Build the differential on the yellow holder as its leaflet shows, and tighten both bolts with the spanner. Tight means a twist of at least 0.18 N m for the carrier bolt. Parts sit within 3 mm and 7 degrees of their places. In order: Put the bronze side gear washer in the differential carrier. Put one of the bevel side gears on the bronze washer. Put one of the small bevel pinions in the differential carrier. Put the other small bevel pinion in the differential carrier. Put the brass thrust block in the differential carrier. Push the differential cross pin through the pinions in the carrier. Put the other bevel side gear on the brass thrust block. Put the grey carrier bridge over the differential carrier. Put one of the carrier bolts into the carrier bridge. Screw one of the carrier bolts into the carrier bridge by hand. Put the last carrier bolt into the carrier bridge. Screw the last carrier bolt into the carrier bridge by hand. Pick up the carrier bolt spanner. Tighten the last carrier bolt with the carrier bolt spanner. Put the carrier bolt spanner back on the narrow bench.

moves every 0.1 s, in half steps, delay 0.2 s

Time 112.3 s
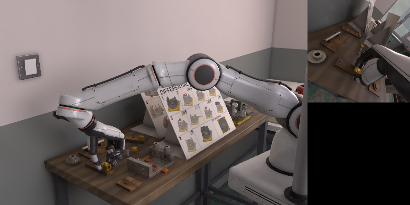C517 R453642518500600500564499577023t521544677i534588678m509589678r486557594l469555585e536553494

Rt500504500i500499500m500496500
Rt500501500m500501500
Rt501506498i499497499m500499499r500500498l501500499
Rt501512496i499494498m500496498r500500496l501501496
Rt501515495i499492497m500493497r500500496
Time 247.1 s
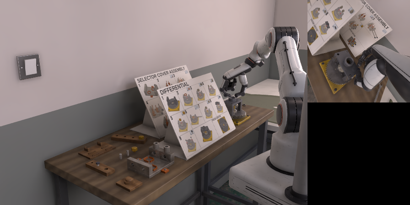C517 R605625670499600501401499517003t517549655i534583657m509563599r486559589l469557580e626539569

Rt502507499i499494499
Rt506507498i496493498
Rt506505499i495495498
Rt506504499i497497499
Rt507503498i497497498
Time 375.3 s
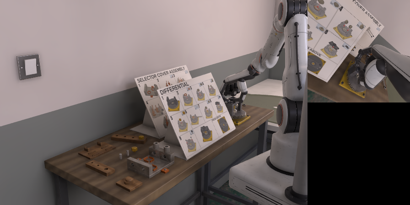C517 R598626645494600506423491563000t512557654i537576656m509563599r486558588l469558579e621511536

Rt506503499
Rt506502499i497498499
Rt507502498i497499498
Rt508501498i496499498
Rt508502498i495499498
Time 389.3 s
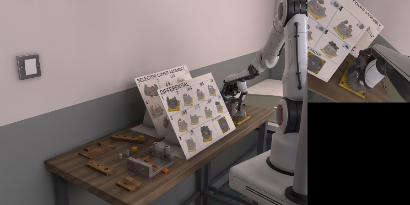C517 R598625645494600506423491563000t514556654i535576656m509563599r486558588l469558579e621511536

Rt509503497i495498498
Rt509504497i495497497
Rt508504497
Rt507505498i498496498
Rt503499500i498501500
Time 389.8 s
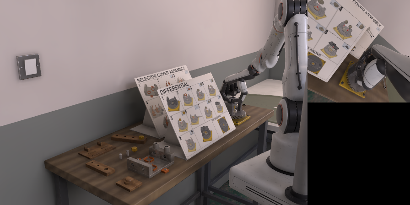C517 R598625645494600506423491563000t523552654i527580657m509563599r486558588l469558579e621511536

Rt502496500i499504500
Rt501495500i499505500
Rt497496500i502504500
Rt491500500i508500500
Rt486504500i512496500
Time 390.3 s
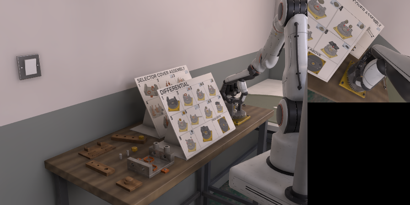C517 R598626645494600506423491563005t525548654i526585657m509563599r486558588l469558579e621511536

Rt488507500i511493500
Rt494507500i505494500
Rt501507499i499494499
Rt505507499i495493498
Rt506506499i495493498
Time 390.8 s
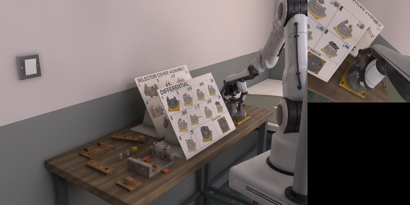C517 R598626645494600506423491563000t511556654i539577657m509563599r486558588l469558579e621511536

Rt505504499i497497499
R498500499t506503498
Rt507502498i497499498
Rt508502498i496499498
Rt509503497i495499497
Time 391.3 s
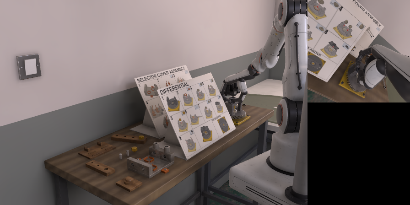C517 R598626645494600506423491563000t515555654i534577657m509563599r486558588l469558579e621511536

Rt509503497i495498497
Rt508504497i495497497
Rt507505498i497496498
Rt506505498
Rt503498500i499503500
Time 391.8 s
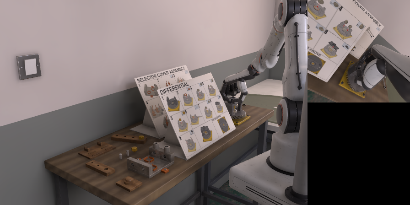C517 R598625645494600506423491563000t524552654i526580656m509563599r486558588l469558579e621511536

Rt502495499i499505500
Rt499495499i500505500
Rt493498500i505502500
Rt488503500i511498500
Rt487507500i513494500
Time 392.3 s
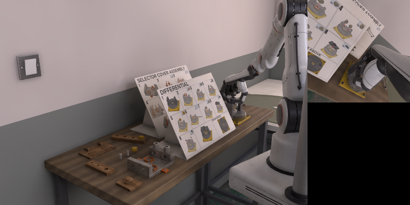C517 R597626645494600506423491563005t523547653i527585656m509563599r486558588l469558579e621511536

Rt491507500i507493500
Rt498506500i501494500
Rt504506499i497493498
Rt506507499i495493498
Rt506504499i496496498
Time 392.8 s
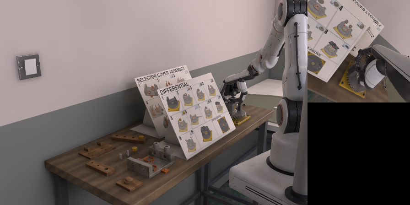C517 R598626645494600506423491563000t512557654i537574655m509563599r486558588l469558579e621511536

hold
Rt506503498i497499498
Rt507502498i496499498
Rt508502498i495499498
Rt509503498i495498498
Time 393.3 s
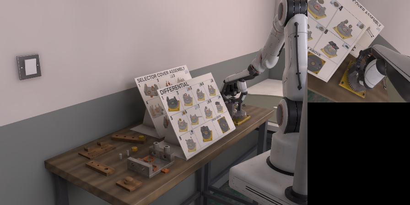C517 R598626645494600506423491563000t515555654i534577656m509563599r486558588l469558579e621511536

Rt509504497i495497497
Rt508504497i496496498
Rt506505497
Rt503499500i499501500
Rt502496500i499505500
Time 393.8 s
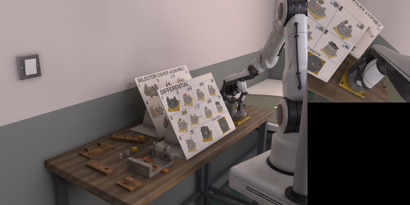C517 R598625645494600506423491563000t524552654i526580657m509563599r486558588l469558579e621511536

Rt501495500
Rt496497500i503504500
Rt490501500i509499500
Rt487505500i513495500
Rt489507500i510494500
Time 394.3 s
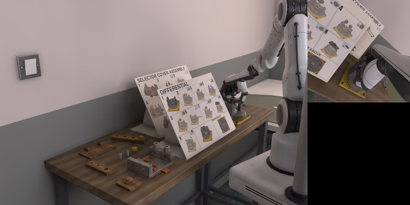C517 R597626645494600506423491563005t521548654i530585657m509563599r486558588l469558579e621511536

Rt495507499i503494499
Rt502507499i498494499
Rt506507498i496493498
Rt506504499i496495498
Rt505503499
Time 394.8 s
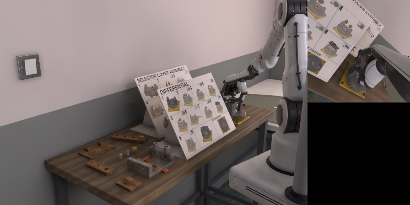C517 R598626645494600506423491563000t512557654i536575656m509563599r486558588l469558579e621511536

Rt506503499i497498499
Rt507502498i496499498
Rt508502498
Rt509502497i495498497
Rt509503497i495497498
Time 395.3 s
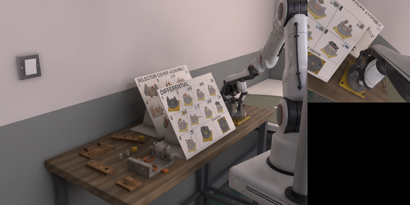C517 R598626645494600506423491563000t516554654i533578657m509563599r486558588l469558579e621511536

Rt509504497i495497498
Rt507505498
Rt503500500i498501500
Rt502497500i499503500
Rt501495500i499505500
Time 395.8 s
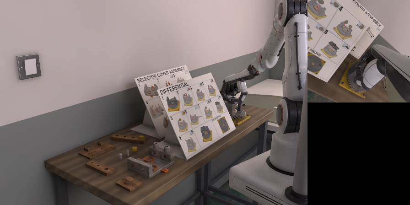C517 R597626645494600506423491563000t525552654i526580657m509563599r486558588l469558579e621511536

Rt498496500i501505500
Rt493499500i507501500
Rt488504500i512497500
Rt487507500i512494500
Rt492507500i506494500
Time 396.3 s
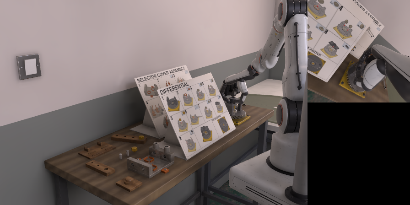C517 R598626645494600506423491563003t518549654i533584657m509563599r486558588l469558579e621511536

Rt499507499i500493499
Rt505507499i496493498
Rt506506498i495493497
Rt506504499i497497499
Rt506503499i497498499
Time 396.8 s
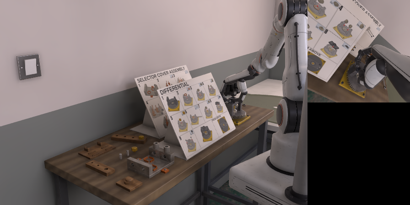C517 R598626645494600506423491563000t513557654i536574656m509563599r486558588l469558579e621511536

Rt507502498i497499498
R499500497t508502497i496499498
Rt508502497i495499498
Rt509503497i495498498
Rt508504497i495497497
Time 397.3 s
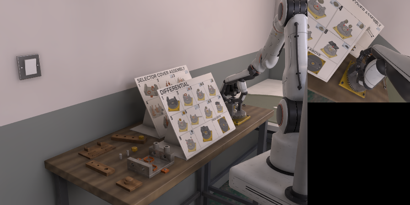C517 R598626645494600506423491563000t518553654i531579657m509563599r486558588l469558579e621511536

Rt508505498i497496498
Rt506505498
Rt503498500i499502500
Rt502495500i499505500
Rt500495500
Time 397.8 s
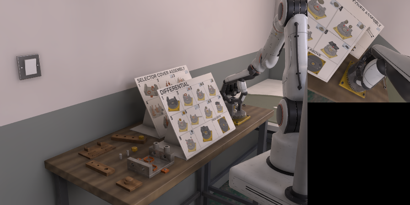C517 R598626645494600506423491563000t526551654i526581656m509563599r486558588l469558579e621511536

Rt494497500i504503500
Rt489502500i510498500
Rt486506500i512495500
Rt490508500i508493500
Rt496507499i502494499
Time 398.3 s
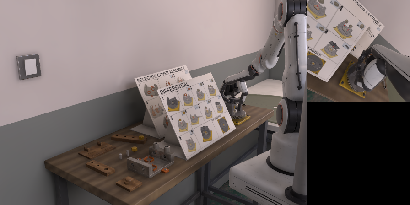C517 R598626645494600506423491563000t513551654i537581657m509563599r486558588l469558579e621511536

Rt503506499i498493499
Rt506506499i496493498
Rt506504499i496496498
Rt506503499
Rt507503498i497498498
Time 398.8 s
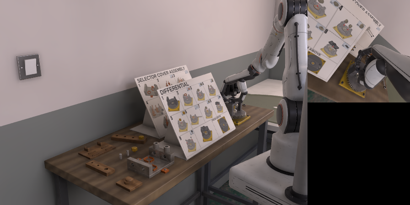C517 R598626645494600506423491563000t512557654i536574656m509563599r486558588l469558579e621511536

Rt508502498i496498498
Rt509502498i495498498
Rt510503497i495498497
R499500497t509504497i495497497
Rt508505497i496496497
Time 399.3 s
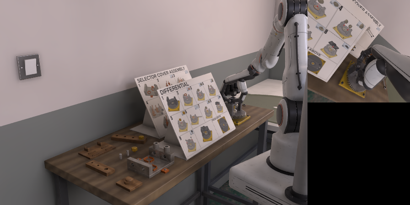C517 R598626645494600506423491563000t519553654i531579657m509563599r486558588l469558579e621511536

Rt506505498
Rt503499500i499501500
Rt502497500i499504500
Rt501495500i499505500
Rt497496500i502504500
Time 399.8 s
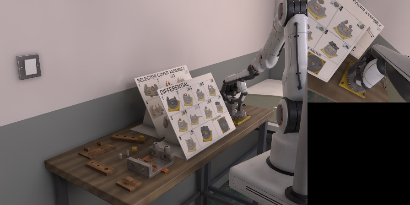C517 R597626645494600506423491563000t526551654i526581657m509563599r486558588l469558579e621511536

Rt491500500i508500500
Rt486504500i512496500
Rt487507500i510494500
Rt494507500i505494500
Rt501507499i499494499
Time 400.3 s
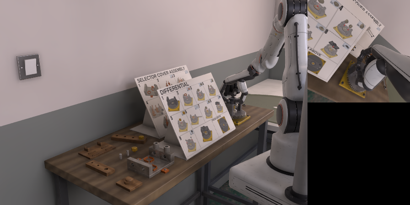C517 R598626645494600506423491563000t512551654i538581657m509563599r486558588l469558579e621511536

Rt506507499i496493498
Rt506506499i495494498
Rt506504499i497497499
Rt506503498
Rt507502498i497498498
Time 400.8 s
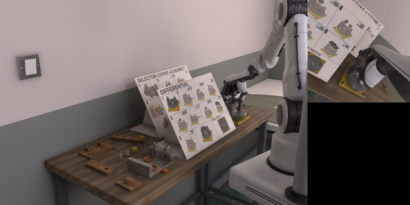C517 R598626645494600506423491563000t513557655i535575657m509563599r486558588l469558579e621511536

Rt508502497i496499497
Rt509502497i495499497
Rt509503497i495498497
Rt508504497i495497498
Rt507505498
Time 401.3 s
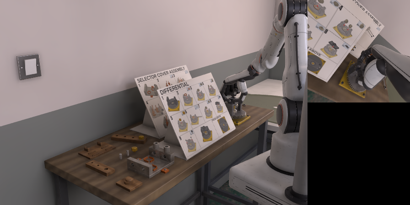C517 R598626645494600506423491563000t520553654i530580656m509563599r486558588l469558579e621512537

hold
Rt502498500i499503500
Rt502495500i499505500
Rt499495500i500505500
Rt494498500i506502500
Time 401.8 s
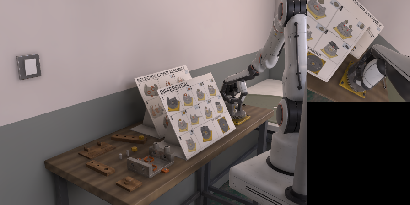C517 R598626645494600506423491563001t526550654i526583656m509563599r486558588l469558579e621511536

Rt488503500i511498500
Rt487506500i512494500
Rt491507500i507493500
Rt498507499i501494499
Rt504507499i497493499
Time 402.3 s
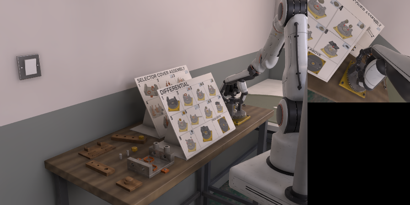C517 R598626645494600506423491563000t511553654i539580657m509563599r486558588l469558579e621511536

Rt506507498i495493498
Rt506504499i496496499
Rt506503499
Rt507503498i497498498
Rt508503498i496499498
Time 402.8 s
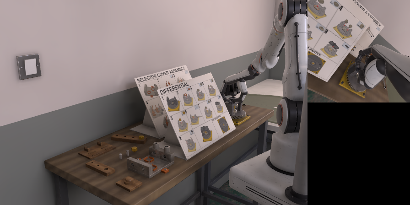C517 R598626645494600506423491563000t512556655i535575657m509563599r486558588l469558579e621511536

Rt509503497i495499497
Rt510503497i495498497
Rt509504497i495497497
Rt507504498
Rt506505498
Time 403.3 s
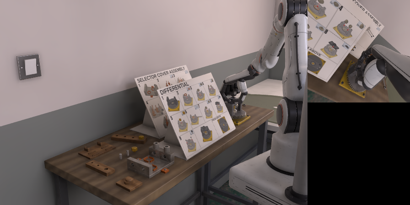C517 R598626645494600506423491563000t522553654i529580657m509563599r486558588l469558579e621511536

Rt503499500i499501500
Rt502496499i499505500
Rt501495499
Rt496496500i503504500
Rt490501500i509499500
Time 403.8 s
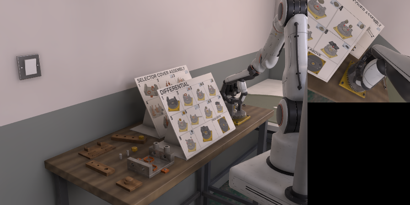C517 R598626645494600506423491563003t526549653i526584657m509563599r486558588l469558579e621511536

Rt486505500i512495500
Rt488507500i509494500
Rt495507500i503494500
Rt502507500i498493499
Rt506507499i496493498
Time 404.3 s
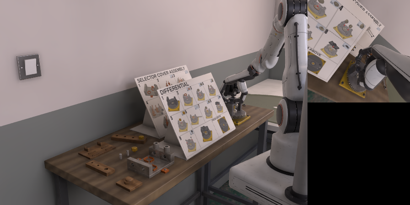C517 R598626645494600506423491563000t510554654i539579657m509563599r486558588l469558579e621511536

Rt506505499i496495498
Rt506503499
Rt507503498i497498498
Rt508502498i497498498
Rt509503497i496499497
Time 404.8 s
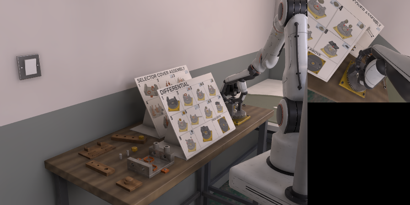C517 R598626645494600506423491563000t513556655i535576657m509563599r486558588l469558579e621511536

Rt509503497i495498497
Rt509504497i494497497
Rt508504497i495496498
Rt507505498i497496498
Rt503500500i498501500
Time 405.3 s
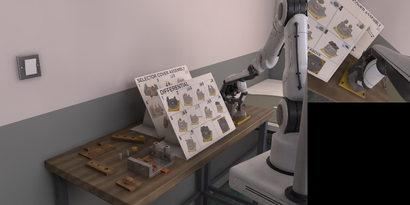C517 R598626645494600506423491563000t522552654i527580657m509563599r486558588l469558579e621511536

Rt502497500i499503500
Rt501495499i499505500
Rt498496499i501505500
Rt493499500i507501500
Rt488504500i512497500
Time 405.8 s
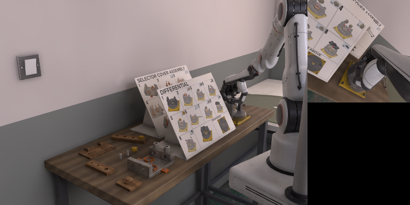C517 R598626645494600506423491563005t525548653i526585657m509563599r486558588l469558579e621511536

Rt487507500i512494500
Rt492507500i506494500
Rt499507500i500493499
Rt505507499i496493498
Rt506506499i495493498
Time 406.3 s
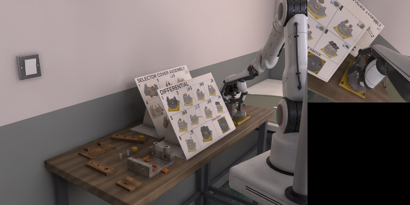C517 R598626645494600506423491563000t511556654i539578657m509563599r486558588l469558579e621511536

Rt506504499i496497499
hold
Rt508503498i497498498
Rt508502497i496498497
Rt509502497i495498497
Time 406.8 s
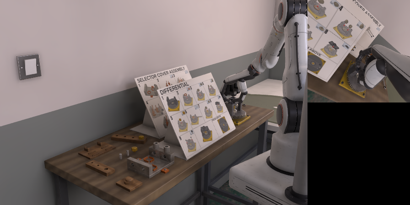C517 R598626645494600506423491563000t513556655i535576657m509563599r486558588l469558579e621511536

Rt509503497i495498497
R499500497t509504497i496497497
Rt508505498i497496498
hold
Rt502498500i498502500
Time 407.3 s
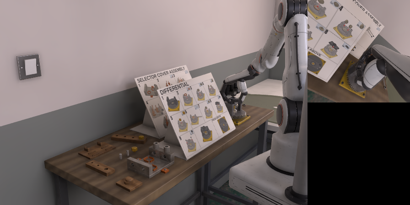C517 R597626645494600506423491563000t524552654i527580657m509563599r486558588l469558579e621511536

Rt501496500i498505500
Rt500495499i500505500
Rt495497500i505503500
Rt489502500i510499500
Rt486506500i512495500
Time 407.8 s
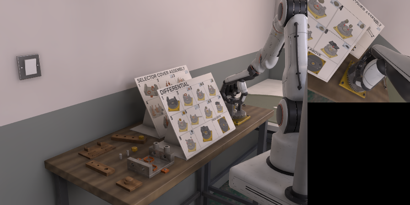C517 R597626645494600506423491563005t524547654i527585657m509563599r486558588l469558579e621512537

Rt490507500i508493500
Rt497507499i503494499
Rt503507499i497493498
Rt506507499i495493498
Rt506504499i496495499
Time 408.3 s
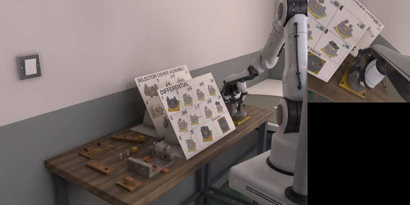C517 R598626645494600506423491563000t511556653i538576656m509563599r486558588l469558579e621511536

Rt506503499i497498499
Rt507503498
Rt508503498i496499498
Rt509503498i496499498
Rt510503497i495498497
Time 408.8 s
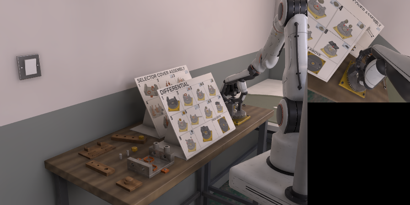C517 R598626645494600506423491563000t515554655i533578657m509563599r486558588l469558579e621511536

Rt509504497i495497498
Rt508504497i496496497
hold
Rt503499500i498501500
Rt502497500i499504500
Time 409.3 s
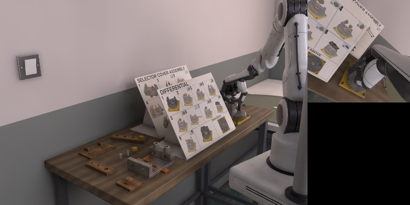C517 R597626645494600506423491563000t524552654i527580657m509563599r486558588l469558579e621511536

Rt501495499i499506500
Rt497496500i502504500
Rt491500500i508500500
Rt487505500i512496500
Rt487507500i510494500
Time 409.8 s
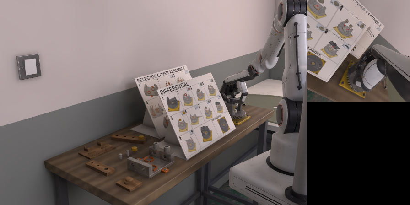C517 R597626645494600506423491563004t519548654i532585657m509563599r486558588l469558579e621512537

Rt494507500i505494500
Rt501507499i500493499
Rt506507499i496493498
Rt506506499i495494498
Rt506504499i497497499
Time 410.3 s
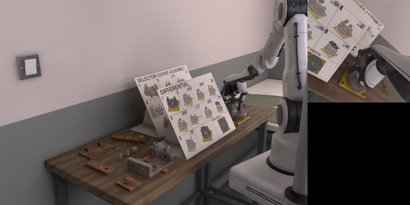C517 R598626645494600506423491563000t512557654i537575656m509563599r486558588l469558579e621511536

Rt506503498i497498498
Rt508503498i497498498
Rt509502498i496499498
Rt509503497i495498497
Rt509503497i494498497
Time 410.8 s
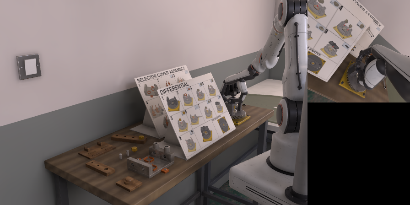C517 R598626645494600506423491563000t516554655i534578657m509563599r486558588l469558579e621511536

R499500497t508504497i495497498
Rt507505498
hold
Rt503498500i499503500
Rt502495500i499506500
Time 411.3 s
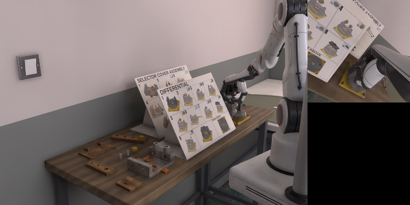C517 R597626645494600506423491563000t524552654i526580657m509563599r486558588l469558579e621511536

Rt499495499i500505500
Rt493498500i505502500
Rt488503500i511497500
Rt486507500i512494500
Rt491507500i507494500
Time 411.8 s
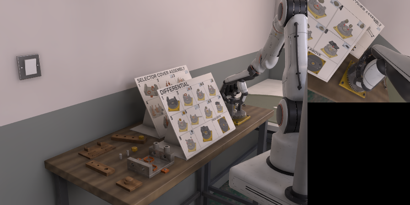C517 R598626645494600506423491563002t516549654i535583657m509563599r486558588l469558579e621512537

Rt498506499i501494499
Rt504506499i497493498
Rt506507499i495493498
Rt506504499i496496499
Rt506503499i497498499
